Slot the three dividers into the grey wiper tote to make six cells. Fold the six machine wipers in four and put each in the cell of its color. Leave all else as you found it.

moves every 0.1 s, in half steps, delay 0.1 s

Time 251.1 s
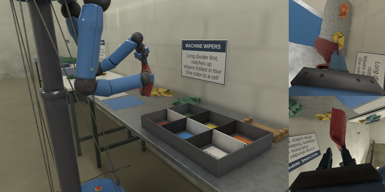C516 R500564579508515599400500508032e433547472 L499548623517576563576449540003e421547580

R496506501 L501502502506524523500
R496506501 L500500503506524523500
R496506501499502498500 L500500503505524522500
R496508501497502500500 L501502502505524522500
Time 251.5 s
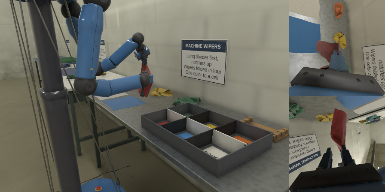C516 R500566579508515598400500509032e433547471 L499548623515575564589461525003e422546580

R496508501 L500502500506524523500
R497506500 L500500500508524522500
R497506500500502500500 L501500502508524522500
R496508501 L500502503506524523500
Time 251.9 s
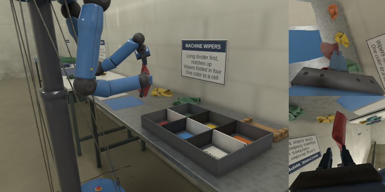C516 R499567579510516598400500510032e432547470 L499549624514575565598478504003e422546580

R496508501497500500500 L500502503505524522500
R496506501497500500500 L500500503505520519500
L500500503505516516500
R497502500500502500500 L500500500503514513500
